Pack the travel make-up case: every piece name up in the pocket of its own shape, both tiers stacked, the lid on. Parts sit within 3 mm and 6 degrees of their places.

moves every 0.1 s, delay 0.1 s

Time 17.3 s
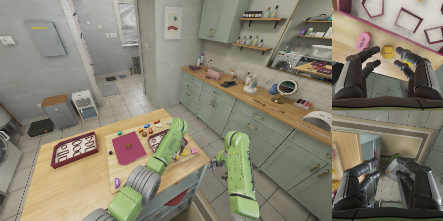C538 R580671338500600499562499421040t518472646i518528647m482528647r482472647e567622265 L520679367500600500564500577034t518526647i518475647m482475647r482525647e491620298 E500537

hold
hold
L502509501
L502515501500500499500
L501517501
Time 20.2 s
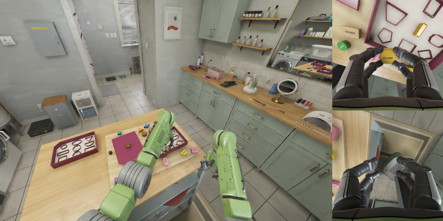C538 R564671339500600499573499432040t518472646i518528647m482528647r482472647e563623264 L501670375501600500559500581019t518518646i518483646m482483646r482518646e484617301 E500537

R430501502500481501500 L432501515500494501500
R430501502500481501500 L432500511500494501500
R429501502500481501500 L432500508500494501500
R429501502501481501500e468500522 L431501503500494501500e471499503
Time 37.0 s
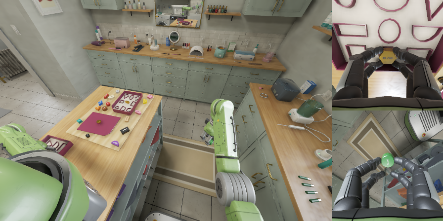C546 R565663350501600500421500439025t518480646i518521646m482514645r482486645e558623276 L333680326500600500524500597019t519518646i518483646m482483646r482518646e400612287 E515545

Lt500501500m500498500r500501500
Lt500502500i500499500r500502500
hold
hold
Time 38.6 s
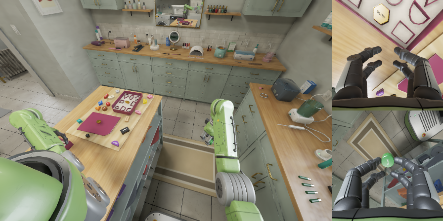C546 R565663350501600500421500439025t518480646i518521646m482514645r482486645e558623276 L356667339499600501458499591027t519521646i518478646m482479646r482522646e415618290 E515545

L559499534500451499500
L559499533500451499500
L559500534500451499500
L559499534500451500500
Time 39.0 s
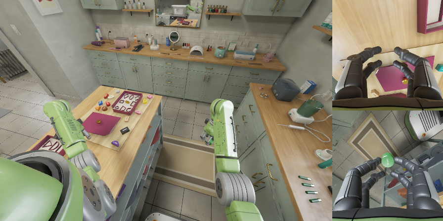C546 R564663350501600500421500439025t518480646i518521646m482514645r482486645e558623276 L380667354499600500410499544027t519521646i518478646m482479646r482522646e427624295 E515545

L559499534500451500500
L559499534501452499500
L557499532501455499500
L554498530500459499500
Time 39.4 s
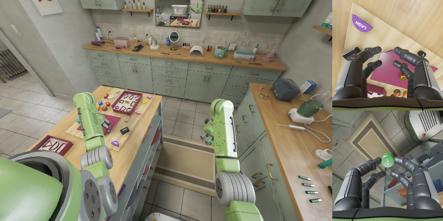C546 R564663350501600500421500439025t518480646i518521646m482514645r482486645e558623276 L404667368499600500403499477027t519521646i518478646m482479646r482522646e436627302 E515545

L546498526500467499500
L537500521501476500500
L525503513501486500500
L515505506
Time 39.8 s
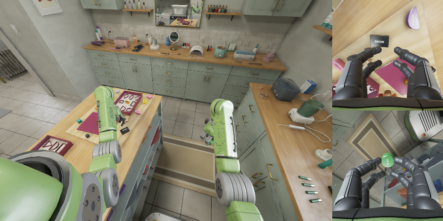C546 R564663350501600500421500439025t518480646i518521646m482514645r482486645e558623276 L422667380499600499424499434027t519521646i518478646m482479646r482522646e443627309 E515545

L506504501501498499500
L502502499
L499501498500500500500
L500500498
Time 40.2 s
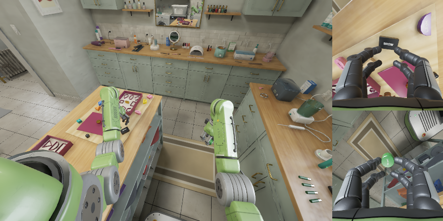C546 R564663350501600500421500439025t518480646i518521646m482514645r482486645e558623276 L426669382500600500429500430027t519521646i518478646m482479646r482522646e444628310 E515545

hold
hold
hold
L501503498501501500500t500504500i500496500m500496500r500504500
L501508497t500510500i500490500m500490500r500509500
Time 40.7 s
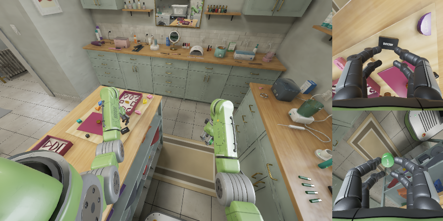C546 R564663350501600500421500439025t518480646i518521646m482514645r482486645e558623276 L426669382500600499428499430027t519521646i518478646m482479646r482522646e444628310 E515545

L501511497501501500500t500515500i500485500m500485500r500514500
L501510498t500516500i500483500m500483500r500517500
L501510498i500488500
L501510498500501500500
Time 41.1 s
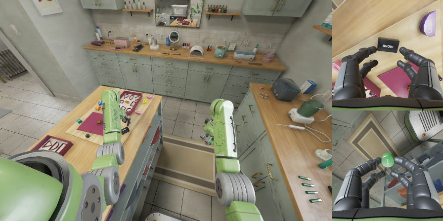C546 R564663350501600500421500439025t518480646i518521646m482514645r482486645e558623276 L426674381500600500427500431055t519536646i518465646m482465646r482534646e445630308 E515545

L500509499
L500508499
L500506499
L501505498
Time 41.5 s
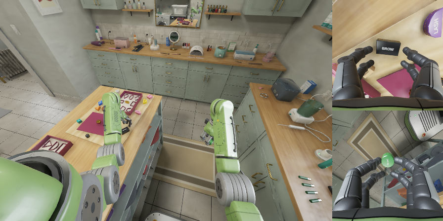C546 R564663350501600500421500439025t518480646i518521646m482514645r482486645e558623276 L426678382500600500427500432066t519541646i518459646m482459646r482542646e445631308 E515545

L501503498
L501502498
hold
hold
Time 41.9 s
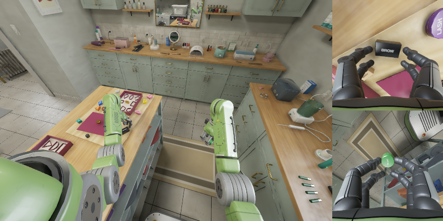C546 R564663350501600500421500439025t518480646i518521646m482514645r482486645e558623276 L426680381500600500427500432067t519541646i518459646m482459646r482542646e445632307 E515545

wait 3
Lt500495500i500505500m500505500r500495500
hold
Lt500495500i500505500m500505500r500495500
Lt500495500i500505500m500505500r500495500
Li500505500m500505500r500495500
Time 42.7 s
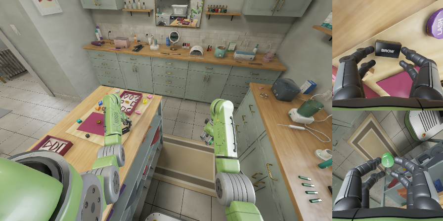C546 R564663350501600500421500439025t518480646i518521646m482514645r482486645e558623276 L426680381500600500427500432058t519537646i518463646m482463646r482538646e445632307 E515545

Lt500499500i500502500m500501500r500499500
Lt500496500i500507499m500505500r500495500
Lm500505500r500495500
L501496499t500495499i500508499m500506499r500494499
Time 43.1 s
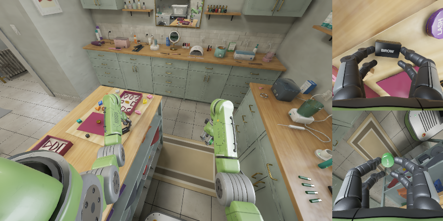C546 R564663350501600500421500439025t518480646i518521646m482514645r482486645e558623276 L426680381500600500427500432053t519534646i518465646m482467646r482533646e445632307 E515545

L501489499t500494499i500508499m500505499r500495499
L500480498t500493499i500509499m500504499
L499472498
L494470496501498500500t500494499
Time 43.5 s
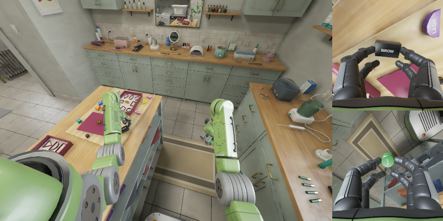C546 R564663350501600500421500439025t518480646i518521646m482514645r482486645e558623276 L426675381500600500427500432052t519534646i518466647m482473645r482527645e445631308 E515545

L485475493501496500500
L471485487502493499500t500495499i500508499m500499500r500501500
L457493481503491499500t500496500i500507500m500498501
L446498477504488499500i500506500m500497501r500502501
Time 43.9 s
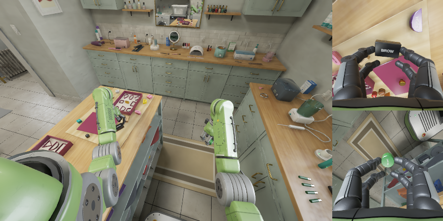C546 R564663350501600500421500439025t518480646i518521646m482514645r482486645e558623276 L418667378501600503432503427052t519534646i518465647m482474645r482527645e441629307 E515545

L438499474504487499500i500506499
L435499472504486499500t500496499
L434498472504486498500t500497499i500505499m500498500r500502500
L434498472504486498500i500504499
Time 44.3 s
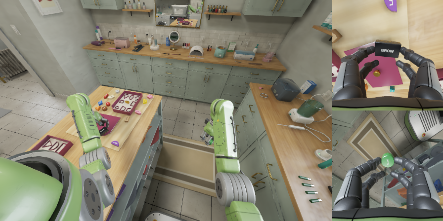C546 R564663350501600500421500439025t518480646i518521646m482514645r482486645e558623276 L393667368502600509447508416053t519534647i518465647m482471646r482529646e431631301 E515545

L434499472504485498500i500505499m500499500r500501500
L434499472505485498500t500494499i500508498m500503499r500497499
L434499472505486498500i500509498m500504499r500496499
L435498472504487498500i500509499
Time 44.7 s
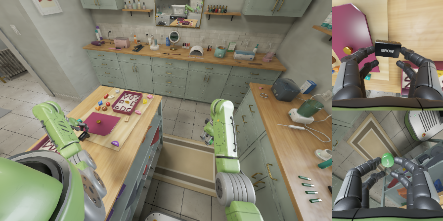C546 R564663350501600500421500439025t518480646i518521646m482514645r482486645e558623276 L365667357503599516466516407052t519534647i518466646m482471646r482529646e418628296 E515545

L436498473504487498500
L444498476503489498500
L455499480503492499500
L469498486502495500500i500507499m500499500r500501500
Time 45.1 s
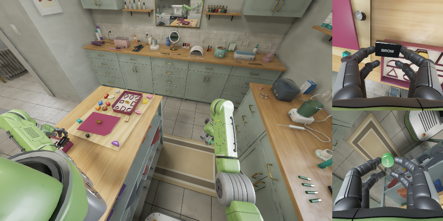C546 R565663350501600500421500439025t518480646i518521646m482514645r482486645e559623276 L341667347504598521482521404052t519534647i518466647m482474645r482527645e403620292 E515545

L482498492t500495499i500506499
L492498496m500498501r500502501
hold
Lt500494499i500508499m500501500r500499500
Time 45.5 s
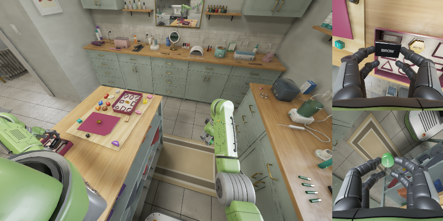C546 R565663350501600500421500439025t518480646i518521646m482514645r482486645e559623276 L333667344504597522485523404052t519534646i518466647m482472646r482528646e397614291 E515545

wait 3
Lt500495499i500507499m500499500r500501500
L502498499i500506499m500498500
Lt500496500r500502501
hold
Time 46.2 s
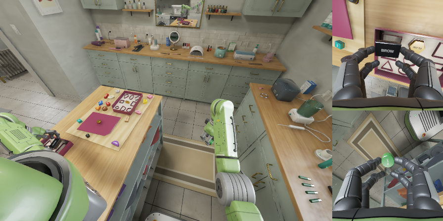C546 R565663350501600500421500439025t518480646i518521646m482514645r482486645e558623276 L333667344503597522485522404052t519534646i518465647m482472646r482528645e397614291 E515545

Lt500494499i500508499m500501500r500499500
Lm500502500
L502501498i500507499m500501500
L503509498t500495499r500501500
L504517498500501501500t500496499i500506499m500498500r500502500
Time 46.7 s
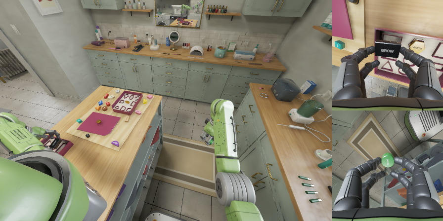C546 R565663350501600500421500439025t518480646i518521646m482514645r482486645e558623276 L334667344503597522485522404052t519534647i518465647m482473646r482528646e397615291 E515545

L503520498t500497500i500505500m500497501r500503501
L502519499
L501514499t500495499i500508499m500501500r500499500
L501509499t500494499m500503499r500497499
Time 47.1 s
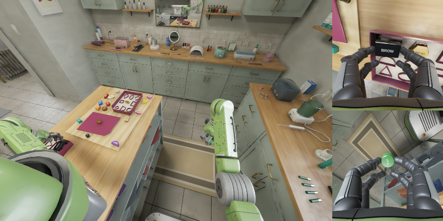C546 R565663350501600500421500439025t518480646i518521646m482514645r482486645e558623276 L334675344503598522484522404053t519534647i518465647m482471646r482530646e399617290 E515545

L501503498m500502499
L501501498t500495499i500507499r500499500
Lt500496499i500506499m500498500r500502500
Lt500497499i500505499
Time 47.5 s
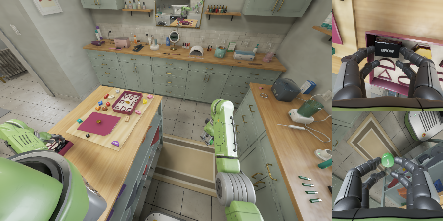C546 R565663350501600500421500439025t518480646i518521646m482514645r482486645e559623276 L335678344503598522484522404052t519534647i518465647m482473645r482528646e399618290 E515545

Lm500497501r500503501
Lt500495499i500507499m500500501r500499500
Lt500495500i500506499m500502500
Lt500499500i500502500m500501500r500499500
Lt500501500i500499500m500500499r500501500
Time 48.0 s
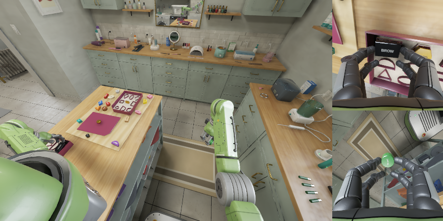C546 R565663350501600500421500439025t518480646i518521646m482514645r482486645e558623276 L334678344503598522484522404053t519534647i518465647m482472646r482529646e399618290 E515545

Lt500502500i500498500m500498500r500502500
Lt500502500i500498500m500497500r500503500
Lt500503500i500497500m500496500r500504500
Li500497500m500493500r500507500
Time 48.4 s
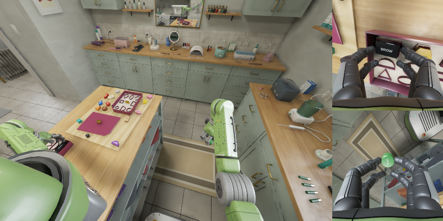C546 R565663350501600500421500439025t518480646i518521646m482514645r482486645e558623276 L334678344503598522484522404057t519536647i518464647m482470646r482531646e399618290 E515545

Li500498500m500493501
Lr500505501
hold
hold
L501493499m500499500
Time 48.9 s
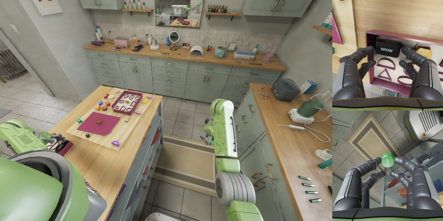C546 R565663350501600500421500439025t518480646i518521646m482514645r482486645e558623276 L334678344503598522484522404061t519538647i518461647m482463647r482538647e399618290 E515545

L502485499
L502477499500501500500
L504473499500503501500
L509478499500510502500
